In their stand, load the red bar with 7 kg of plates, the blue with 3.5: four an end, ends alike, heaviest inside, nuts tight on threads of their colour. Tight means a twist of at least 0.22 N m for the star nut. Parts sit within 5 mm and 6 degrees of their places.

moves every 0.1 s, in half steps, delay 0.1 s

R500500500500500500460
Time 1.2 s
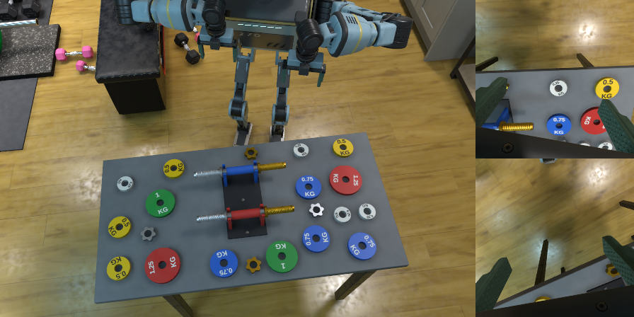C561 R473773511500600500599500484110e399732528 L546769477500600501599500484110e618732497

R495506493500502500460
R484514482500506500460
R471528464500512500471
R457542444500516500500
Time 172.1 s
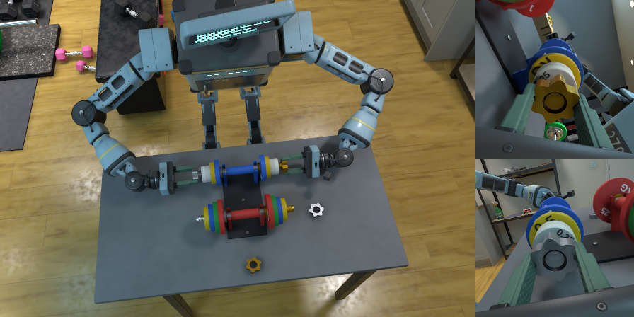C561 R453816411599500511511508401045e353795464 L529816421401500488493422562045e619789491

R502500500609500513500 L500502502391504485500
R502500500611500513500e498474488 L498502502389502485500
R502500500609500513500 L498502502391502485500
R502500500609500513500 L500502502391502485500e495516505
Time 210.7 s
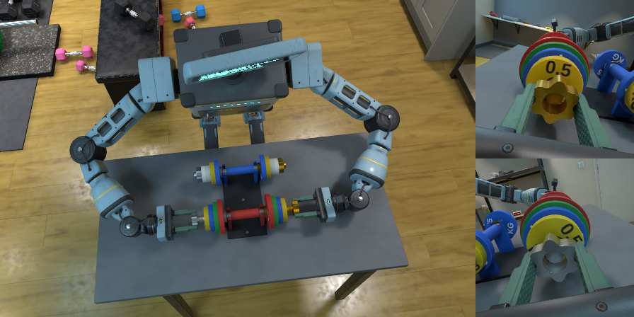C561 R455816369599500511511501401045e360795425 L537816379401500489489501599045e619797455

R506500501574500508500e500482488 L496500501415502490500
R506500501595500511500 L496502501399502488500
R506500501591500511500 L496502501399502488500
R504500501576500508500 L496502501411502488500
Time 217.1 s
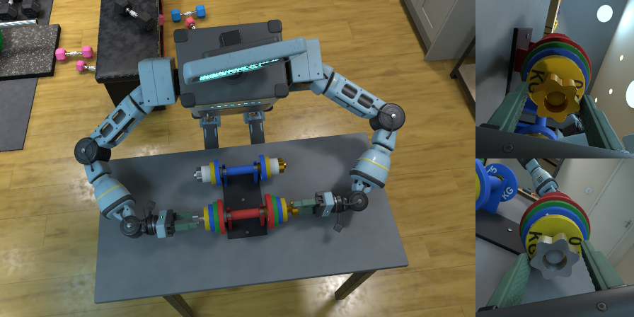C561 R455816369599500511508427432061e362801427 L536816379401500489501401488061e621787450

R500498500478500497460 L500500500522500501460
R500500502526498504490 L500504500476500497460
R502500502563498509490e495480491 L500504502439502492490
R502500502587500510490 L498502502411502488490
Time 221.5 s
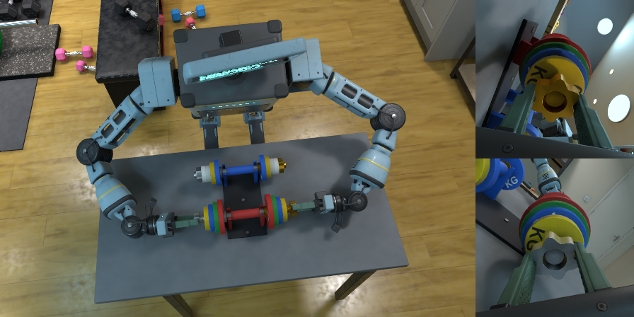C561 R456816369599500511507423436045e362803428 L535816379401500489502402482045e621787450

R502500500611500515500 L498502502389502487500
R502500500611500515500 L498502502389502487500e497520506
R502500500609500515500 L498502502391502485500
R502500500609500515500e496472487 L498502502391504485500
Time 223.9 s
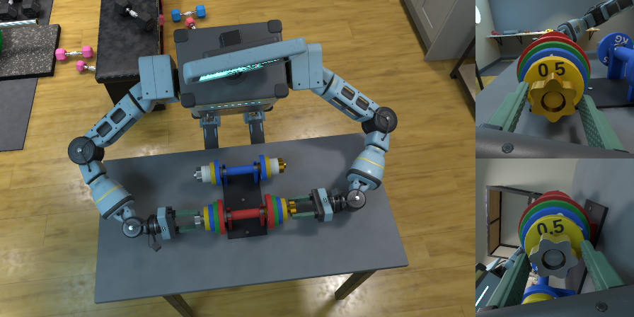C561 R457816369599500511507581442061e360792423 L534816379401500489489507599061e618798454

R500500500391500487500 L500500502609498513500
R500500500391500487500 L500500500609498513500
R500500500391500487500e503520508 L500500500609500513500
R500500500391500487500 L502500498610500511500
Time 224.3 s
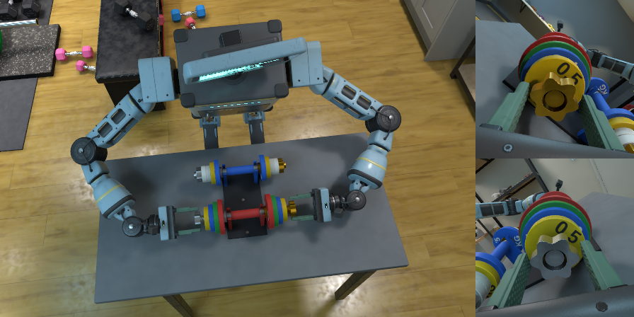C561 R457816369599500511511511401061e361797425 L534816379401500489492430571061e620793452

R500500500391498487500 L502500500610498511500e504472486
R500500500391498487500 L500500500609498513500
R500500500395500486500e507522509 L500500500603498512500
R500502500407500487460 L498500500593498511460
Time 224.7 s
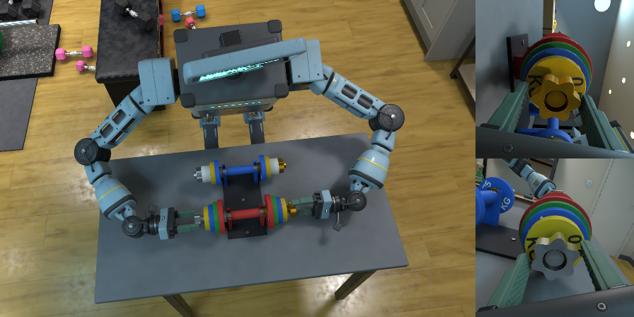C561 R457816369599500512509433426061e362802427 L534816379401500489501400497061e620787449

R500500500440500494460 L500498500562500506460
R500500500480500497460 L500500500522500501460
R500500500524500503490 L500504502476500497490
R500500500561500508490 L500504502439502492490
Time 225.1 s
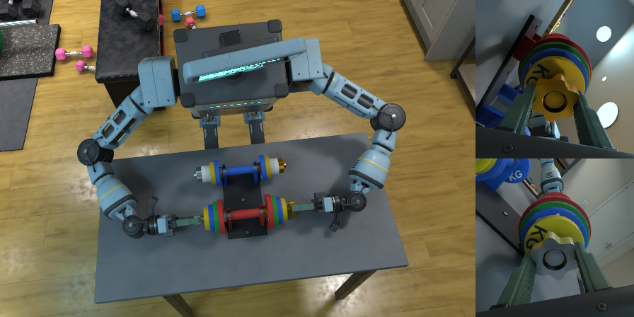C561 R457816369599500511505412452045e363803428 L534816379401500488504407464045e620787449

R502500500589500510490 L500502502411502488490e499514506
R502500500603500512500 L500502502395502488500
R502500500607500515500e492470487 L498502500389502485500
R500500500609500515500 L498502500391502485500
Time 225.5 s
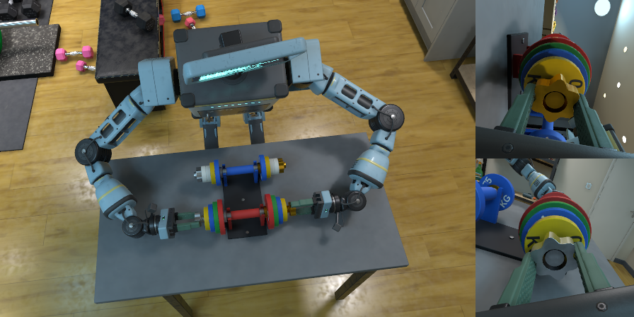C561 R457816369599499511510454412045e362800426 L534816379401499488498402521045e620790451

R500500500609500515500 L498502502389502485500e495520507
R502500500609500515500 L498502502389502485500
R502500500609500515500 L498502502391504485500
R500500500609500515500e498474486 L498502502391502485500e495520505
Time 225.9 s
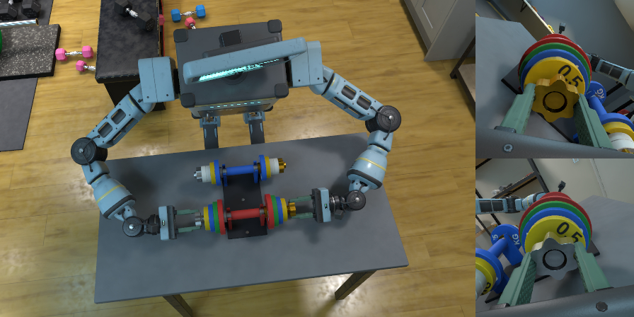C561 R457816369599499511511535407045e361795424 L534816379401499488490451586045e619795453

R500500500609498515500 L498502502391502485500
R500500500609498515500 L498502502391502485500
R500500500609500515500 L498502502391502485500
R500500500607500515500e502474486 L498502502393502485500e491522507
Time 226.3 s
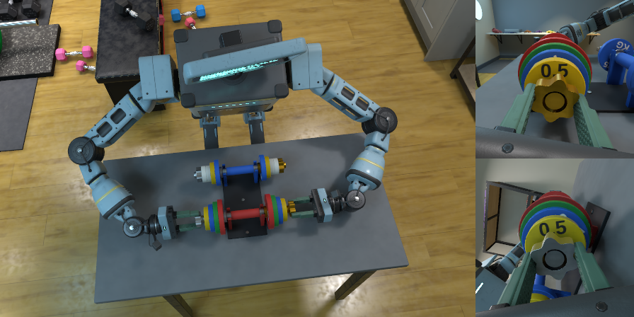C561 R457816369599499511505593464045e360790422 L534816378401499488489532594045e618800455

R500500500601498514500 L498502502399502486500
R500502500585498512500 L498502502415502486500
R500502500552500507500 L498504502449502491500
hold
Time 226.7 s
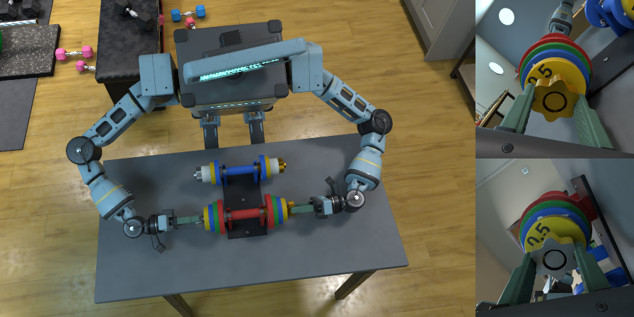C561 R458816369599499511497593536045e360786420 L534816378401499488493588548045e615806457

R500502500502498502500
hold
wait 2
R500502500476498499516 L500504502524502499516
R500502500450498495500 L500504502552502503500
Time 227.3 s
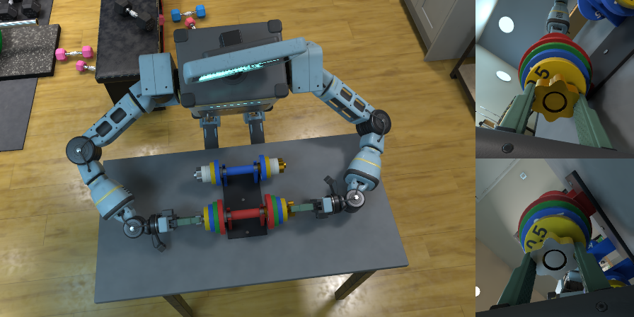C561 R458816369599499511496591542045e361786420 L534816378401499488494590542045e615806457

R500500500422500491500e499510504 L500502502580502507500e512472489
R500498500401500488500 L500498500600500510500
R500500500393500487500 L500498500608498511500
R500500500391500487500 L500500500610498511500
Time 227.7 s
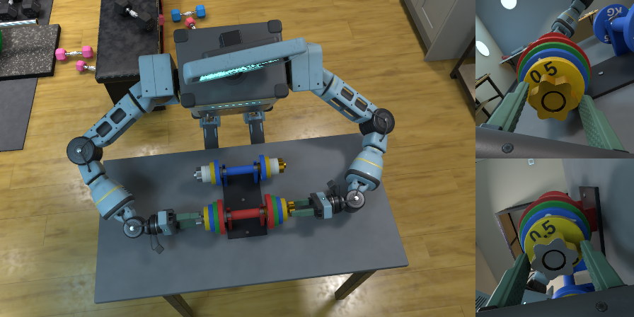C561 R457816369599500511502599490061e360788421 L534816379401500489491556582061e617802455

R500500500391500487500e501518508 L500500500609498513500e508472487
R500500500393500487500 L500500500609498513500
R500500500393500487500 L502500500607498513500
R500500502391498487500 L500500500607498513500
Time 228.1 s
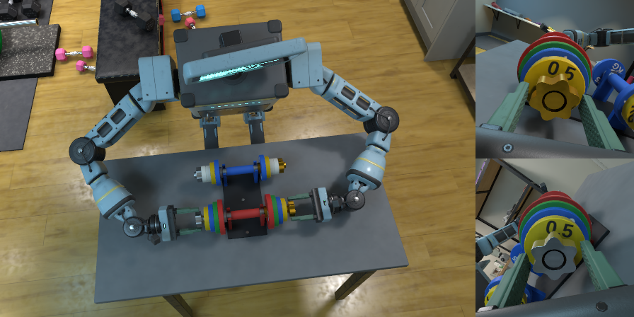C561 R457816369599500511509559420061e361793423 L533816379401500489489476596061e619796453

R500500500391498487500e503520508 L500500500609498513500e506472487
R500500498391500485500 L500500500609500513500
R500500500391500485500 L502500500609500513500
R502500500393500487500e505522511 L500500500608498511500
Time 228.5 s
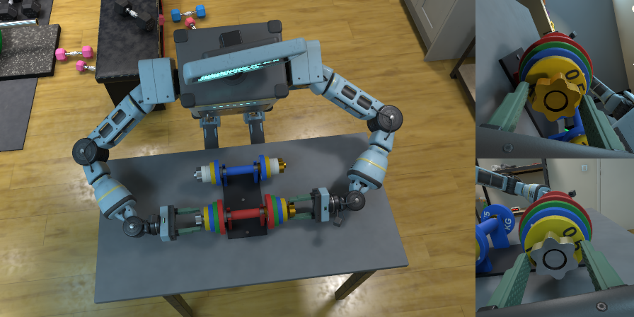C561 R457816369599500512511479403061e361798425 L534816379401500489495412547061e620791451

R502500500395500488500 L500500500606498511500
R500500500405500489460 L500500500595500511460
R500502500439500492460 L500500500562500506460
R500500500478500497460 L500502500522500501460
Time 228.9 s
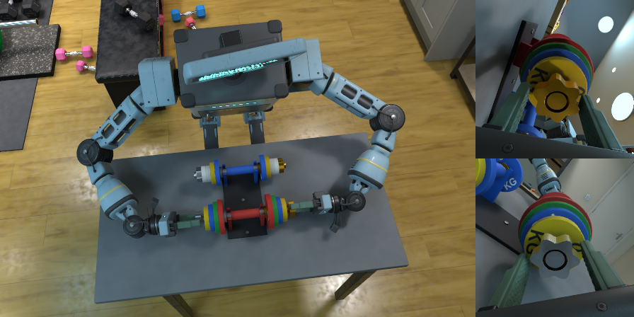C561 R458816369599500511506413451050e363805428 L534816379401500489504406466047e620786449

R500500500526500504490e497488495 L500504500476500497490e500500500
R500500500563500509490 L500504500437500491490
R500500500589500512490 L500504500411502490490
R500500500603500512500e493474489 L500502500395502488500
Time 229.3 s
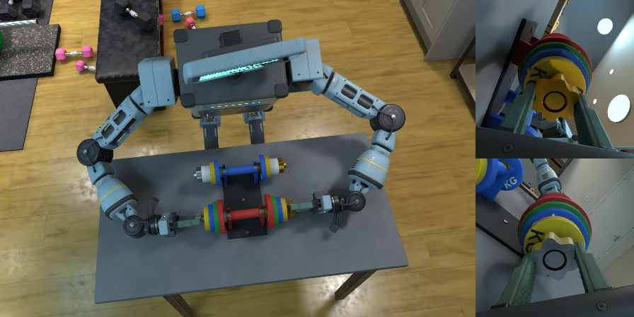C561 R458816369599500511508429430045e362802427 L533816379401500489501400490045e620788449

R500500500607500513500 L498502500389502487500
R500500500609500515500 L498502500389502487500e497520508
R500500500609500515500 L498502500389502485500
R500500500609500515500e496472487 L498502500389502485500
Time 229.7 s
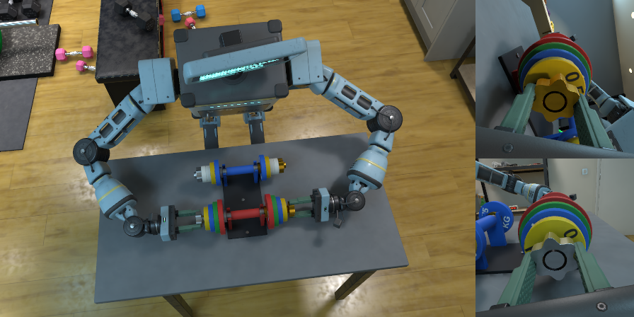C561 R458816369599499511511505401045e361796424 L533816379401500489493426567045e619793452

R500500500609500515500 L498502500391502485500
R500500500609498515500 L498502502391502485500
R500500500609498515500 L498502502391502487500e493520505
R500500500609500515500 L498502502391502487500
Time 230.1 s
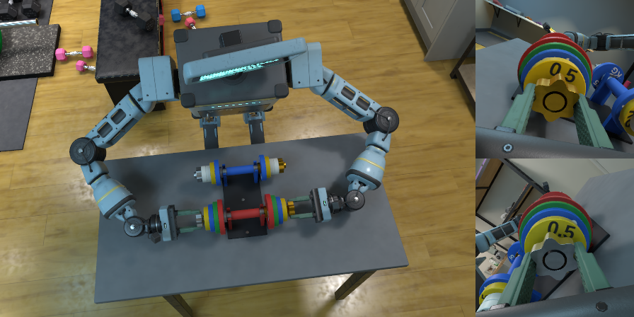C561 R458816369599500511508570429045e361793423 L533816378401500488488490599045e618798453

R500500500609500515500e500474486 L498502502391502485500
R500500500607500515500 L498502502393504485500
R500500500599500514500 L498502502401504486500
R500502500585500512500 L498502502415504488500
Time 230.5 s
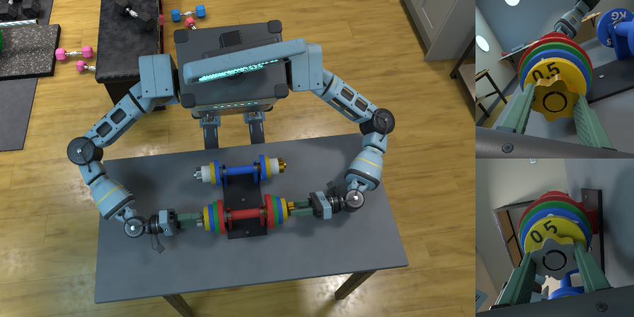C561 R458816369599499511500600504045e360788420 L533816378401499488491567574045e617803455

R500502500552498507500 L498502502449502491500
R498502500518498504500
hold
hold
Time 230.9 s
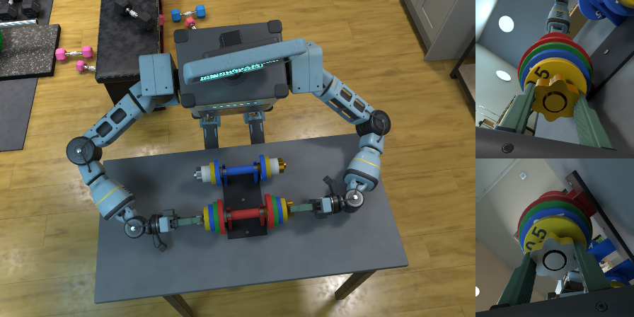C561 R458816369599499511496590544045e361786419 L533816378401499488494591540045e615807457

R498502500476500499516e500496498 L500504502524502499516e505484493
R500502500450500495500 L500504502550502503500
R500502500422498493500 L500500500578500507500
R500500500401498488500 L500498500600500510500
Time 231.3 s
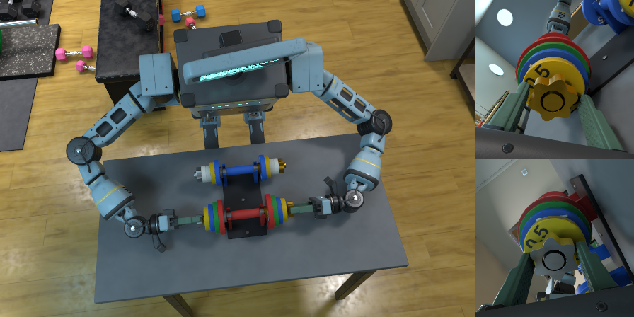C561 R458816369599499511498596527059e361786419 L533816379401500489493583556061e616805456

R500498500393500487500 L500498500607500513500e512468487
R500500500391500487500e499518510 L500500500609498513500
R500500500391500487500 L500500500610498511500
R500500500391500485500 L500500500610498511500
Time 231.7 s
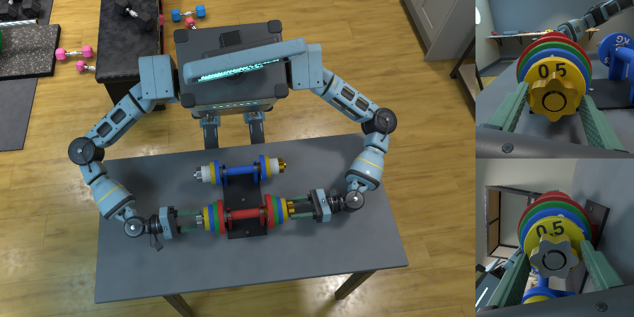C561 R458816369599500511505587451061e361791422 L533816379401500489489518598061e618799453

R500500500391500485500e503520510 L502500500609498513500
R500500500391500487500 L500500500609498513500
R500500500391500487500 L500500500609498513500
R500502502391498487500 L500500500609498513500e506474489
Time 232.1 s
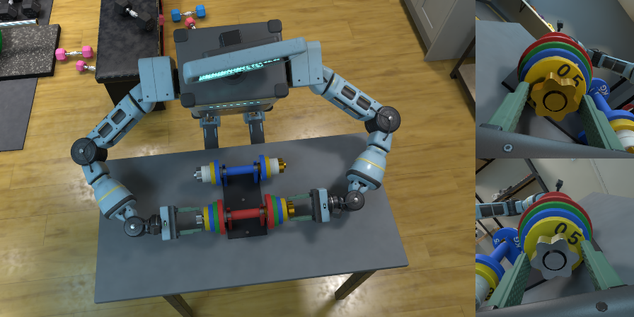C561 R458816369599500511511511401061e361797425 L533816378401500489492431572061e619793451

R500500500391500487500 L500498500609498513500
R502498500393500487500e505520509 L500498500607500513500
R502498500395500488500 L500500500605500512500
R500500500405500487460 L500500500596498509460
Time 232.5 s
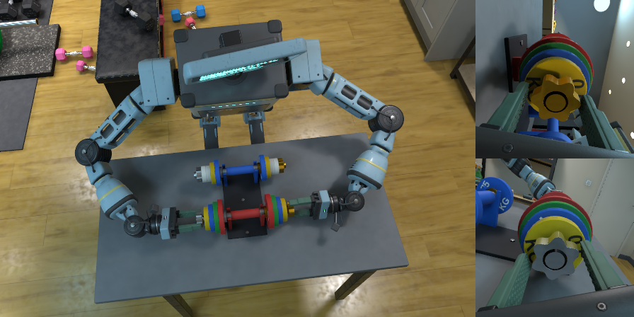C561 R458816369599500511509434426061e362802427 L533816379401500489501400497061e620788449

R500502500439500492460 L500500500562500506460
R500500500478500497460 L500500500520500503460
R500500500526498504490e497488494 L500504500476500497460
R500500500563498509490 L500504500439500492490e499508504
